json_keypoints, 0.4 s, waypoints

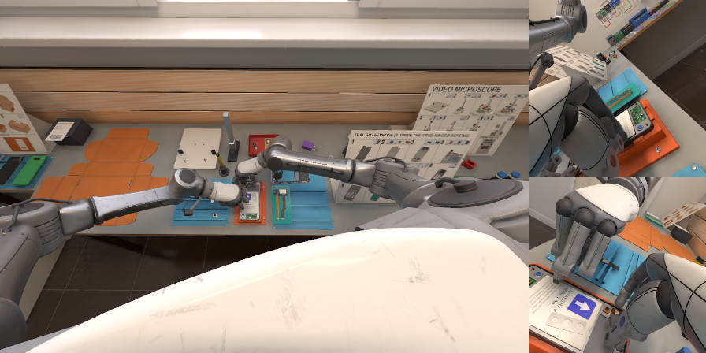R 488 -56 29, -13 18 -97, 31 94 14, 3, tips 17 37 123, 19 65 124, 7 47 80, -11 43 72. L 404 -20 38, -10 -29 -95, 30 90 -31, 0, tips 23 -48 87, 19 -51 134, 6 -47 80, -11 -44 71. Base. Head -18 60. Camera 117 -20 744, 47 -16 -87, -31 -95 0
{"right": {"points": [503.3, -78.2, 146.2, 484.6, -66.7, 27.7, 491.6, -45.5, 30.9], "thumb": [17.4, 37.0, 122.7], "index": [18.5, 64.6, 123.8], "middle": [6.7, 47.0, 80.3], "ring": [-10.7, 43.2, 71.6]}, "left": {"points": [416.4, 15.5, 151.8, 406.9, -10.8, 34.7, 400.8, -28.8, 40.9], "thumb": [22.5, -47.8, 86.5], "index": [18.6, -51.4, 134.4], "middle": [6.2, -46.7, 79.9], "ring": [-10.7, -43.5, 71.1]}, "base": [0.0, 0.0, 0.000], "head": [-0.315, 1.046]}

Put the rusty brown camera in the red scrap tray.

{"right": {"points": [503.0, -78.0, 141.9, 484.6, -66.5, 23.4, 491.1, -45.6, 26.5], "thumb": [17.3, 37.3, 122.7], "index": [18.5, 65.0, 123.9], "middle": [6.5, 47.0, 80.7], "ring": [-10.8, 44.2, 70.8]}, "left": {"points": [415.2, 14.7, 143.6, 406.9, -10.9, 26.3, 400.9, -29.0, 32.3], "thumb": [23.0, -47.8, 86.6], "index": [17.4, -54.8, 135.8], "middle": [6.2, -46.7, 79.8], "ring": [-10.6, -43.5, 71.0]}, "base": [-0.3, 0.1, 0.000], "head": [-0.313, 1.046]}
